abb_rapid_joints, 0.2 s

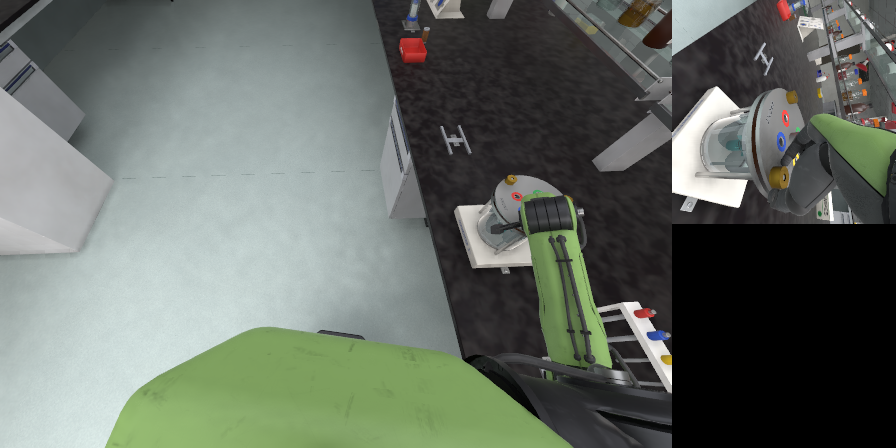R joints 5 37 108 -80 4, 485 -451 1031, -8 -57 -82, 99 -14 0, 19, tips 15 23 124, 16 71 125, 6 43 74, -10 40 66. Torso joints 851. Base. Camera 115 8 1589, 48 6 -87, 13 -99 0
MoveAbsJ [4.8,37.4,108.4,-80.1,4.1], vmax, fine, tool0;
g_MoveTo 19.3;
Set_thumb [15.2,22.7,124.1];
Set_index [15.5,70.9,125.0];
Set_middle [6.4,43.2,74.0];
Set_ring [-9.8,40.3,65.9];
Set_torso [851.4];
Set_base [0.0,0.0,0.0];

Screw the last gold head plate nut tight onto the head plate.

MoveAbsJ [5.2,37.3,108.2,-80.7,5.3], vmax, fine, tool0;
g_MoveTo 13.0;
Set_thumb [15.2,27.7,124.1];
Set_index [15.6,67.9,125.0];
Set_middle [5.6,43.2,74.2];
Set_ring [-9.8,39.5,66.0];
